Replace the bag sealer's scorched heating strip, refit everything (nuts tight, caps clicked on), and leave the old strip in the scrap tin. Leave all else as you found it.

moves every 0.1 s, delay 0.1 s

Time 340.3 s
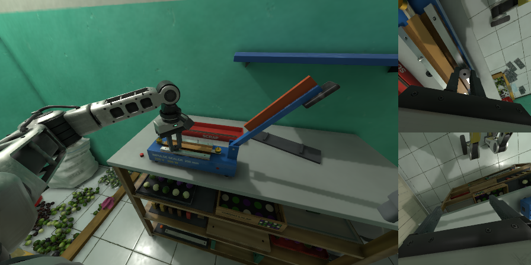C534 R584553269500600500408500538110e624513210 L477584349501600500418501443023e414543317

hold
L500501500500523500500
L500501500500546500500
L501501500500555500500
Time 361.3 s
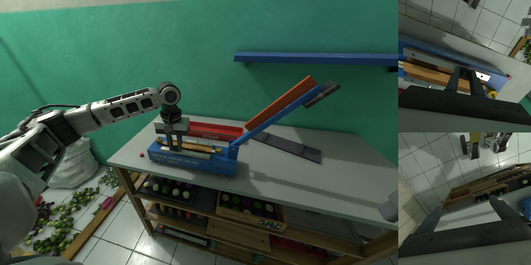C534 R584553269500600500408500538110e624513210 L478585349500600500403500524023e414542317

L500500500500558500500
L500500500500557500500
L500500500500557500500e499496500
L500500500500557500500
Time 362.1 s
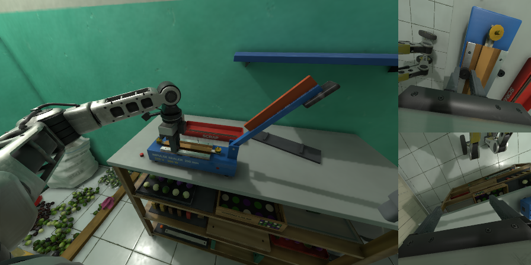C534 R584553269500600500408500538110e624513210 L478585349500600500535500593023e414541317

L500500500500557500500e499495500
L500500500500558500500
L500500500500558500500
L500500500500557500500
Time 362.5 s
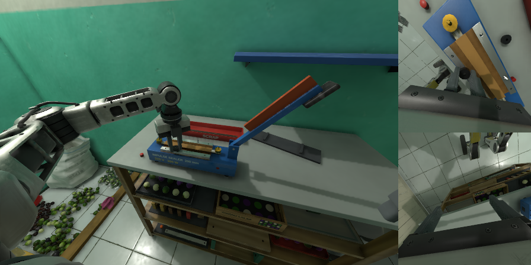C534 R584553269500600500408500538110e624513210 L478585349500600500594500535023e414540317

L500500500500557500500
L500500500500557500500
L500500500500554500500
L500500500500534500500
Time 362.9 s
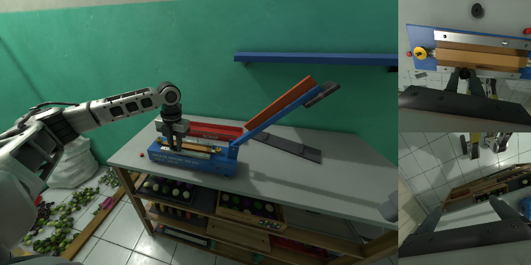C534 R584553269500600500408500538110e624513210 L478585349500600500589500454023e414541317

L500500500500513500500
hold
hold
L500500500500500500511
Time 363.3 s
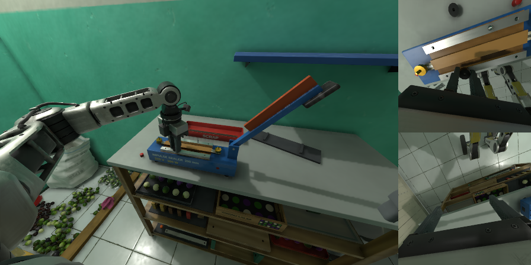C534 R584553269500600500408500538110e624513210 L477585349500600500570500429023e414541317

hold
hold
hold
L500500500500496500500
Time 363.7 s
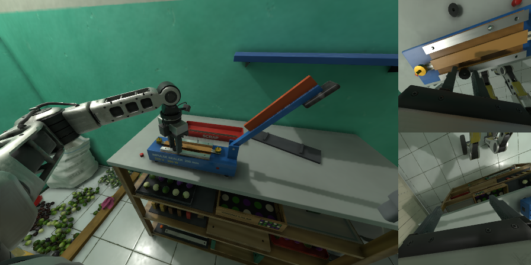C534 R584553269500600500408500538110e624513210 L477585349500600500570500429034e414541317

L500500500500476500500e499496500
L500500500500455500500
L500500500500445500500
L500500500500443500500
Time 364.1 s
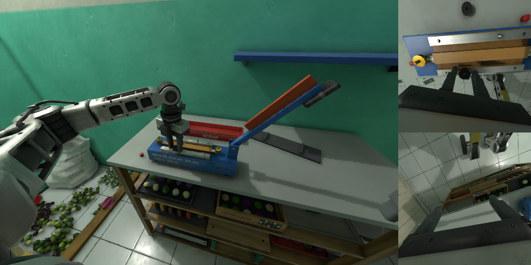C534 R584553269500600500408500538110e623513210 L477585349500600500590500456034e413539317

L500500500500443500500
L500500500500443500500
L500500500500442500500e500499500
L500500500500442500500
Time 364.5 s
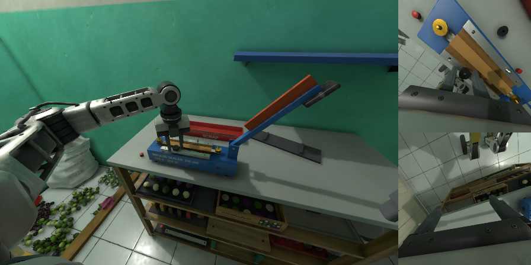C534 R584553269500600500408500538110e624513210 L477585349500600500593500538034e414541317

L500500500500443500500
L500501500500443500500
L501500500500443500500
L500500500500443500500e500500500
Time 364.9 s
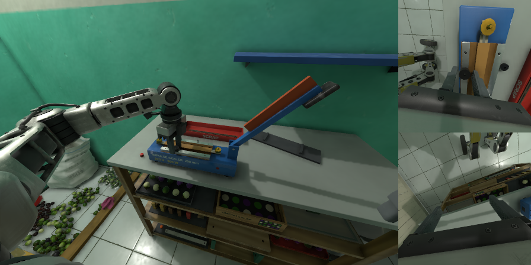C534 R584554269500600500408500538110e624513210 L477586349500600500533500594034e414542317

L500500500500442500500
L500500500500442500500
L500500499500443500500
L500500500500443500500e500500500
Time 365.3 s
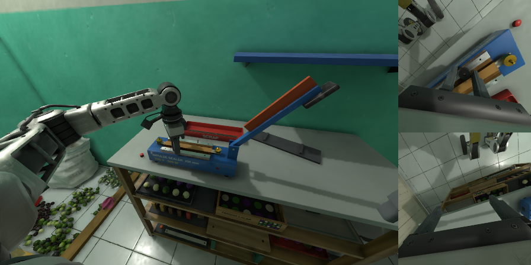C534 R584554269500600500408500538110e624513210 L478586349500600500451500587034e414542317

L500500500500443500500
L500500500500443500500
L500500500500443500500
L500500500500443500500e499498500
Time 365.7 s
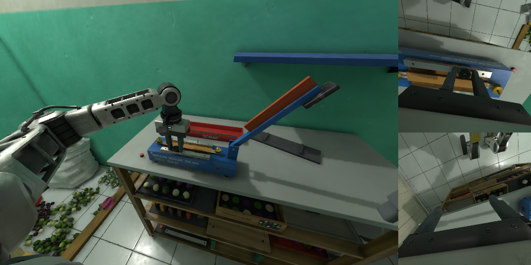C534 R584554269500600500408500538110e624513210 L477586349500600500402500521034e414543317

L500500500500442499500
L500499500500442500500
L500500500500443500500
L500500500500443500500
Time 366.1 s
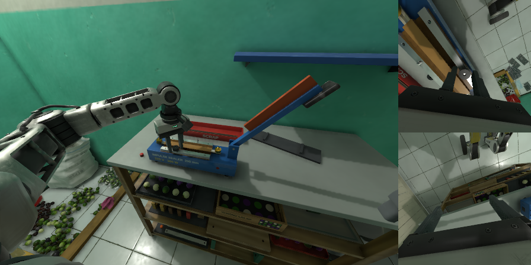C534 R584553269500600500408500538110e624513210 L478585349500600500419500441034e414543317

L500500500500443500500
L500500500500447500500e500500500
L500501500500466500500
L500500500500487500466
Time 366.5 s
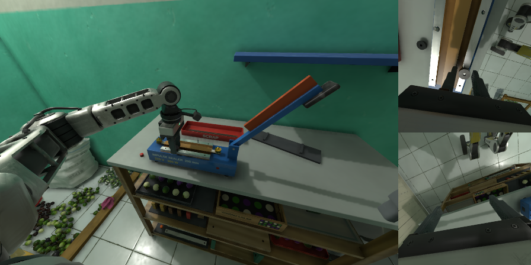C534 R584553269500600500408500538110e624513210 L478585349500600500488500401034e414544317

hold
hold
hold
L500500500500504500500
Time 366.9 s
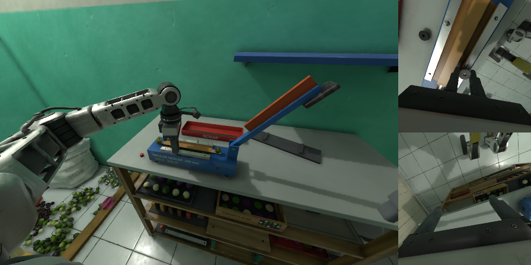C534 R584553269500600500408500538110e624513210 L477585349500600500500500400023e414544317

L500500500500524500500
L500500500500545500500
L500500500500556500500
L500500500500558500500
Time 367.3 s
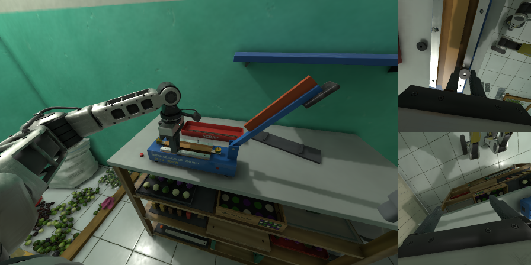C534 R584553269500600500408500538110e624513210 L477585349500600500467500406023e414544317

L500500500500559500500e499496500
L500500500500559500500
L500500500500558500500
L500500500500558500500
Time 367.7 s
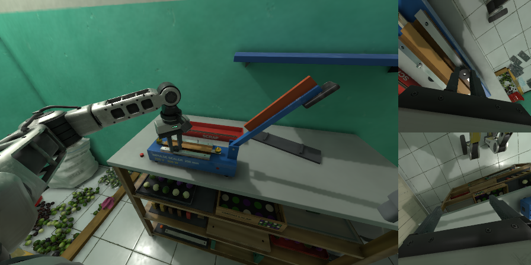C534 R584553269500600500408500538110e624513210 L477586349500600500407500464023e414543317

L500500500500558500500
L500500499500558500500e499496500
L500500500500559500500
L500500500500559500500
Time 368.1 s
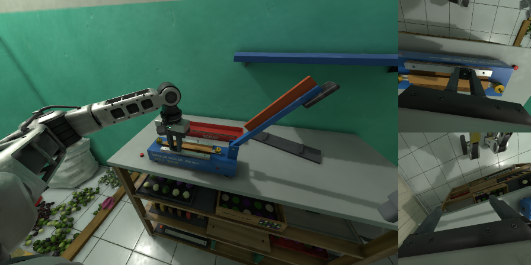C534 R584553269500600500408500538110e624513210 L478586349500600500411500547023e414542317

L500500500500558500500
L500500500500558500500
L500500500500558500500
L500500500500558500500e499496500
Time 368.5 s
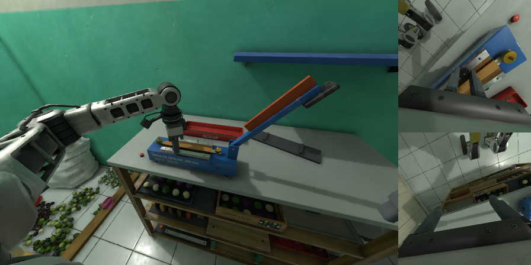C534 R584553269500600500408500538110e624513210 L478586349500600500478500598023e414542317

L500500500500559500500
L500500500500559500500
L500500500500558500500
L500500500500558500500
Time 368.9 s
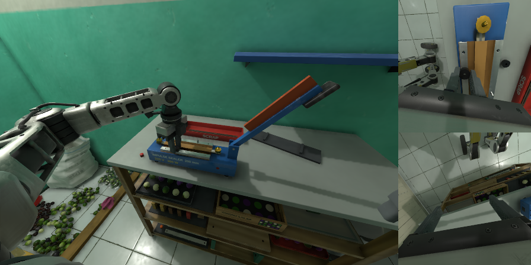C534 R584553269500600500408500538110e624513210 L478585349500600500560500580023e414541317

L500500500500559500500
L500500500500558500500e499495500
L500500500500551500500
L500500500500543500500
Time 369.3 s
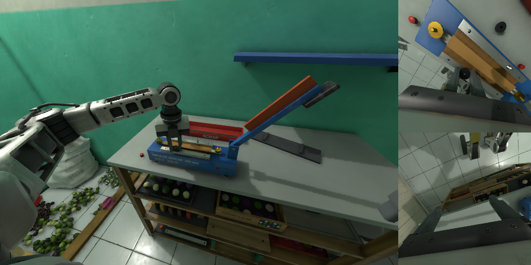C534 R584553269500600500408500538110e624513210 L478585349500600500600500509023e413540317

L500500500500535500500
L500500499500528500500
L500500500500516500500
L500500500500507500500
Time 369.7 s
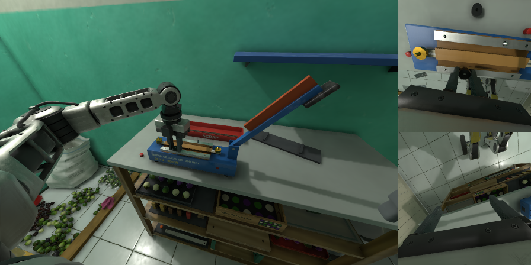C534 R584553269500600500408500538110e624513210 L477585349500600500592500460025e413540317

hold
hold
L500500500500501500510
L500500500500501500509
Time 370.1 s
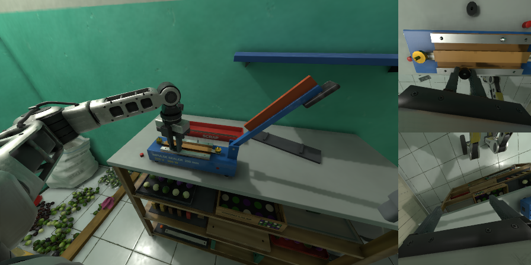C534 R584553269500600500408500538110e624513210 L477585349500600500589500455025e413540317

hold
hold
L500498500500498500500
L500491500500489500500
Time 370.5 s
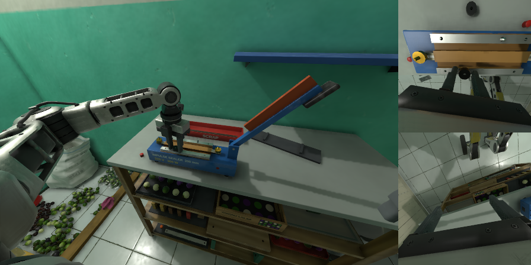C534 R584553269500600500408500538110e624513210 L477585349500600500589500454034e413540317

L501484501501479500500
L502480504500472500500
L503481509500468500503
L508487520500460500500
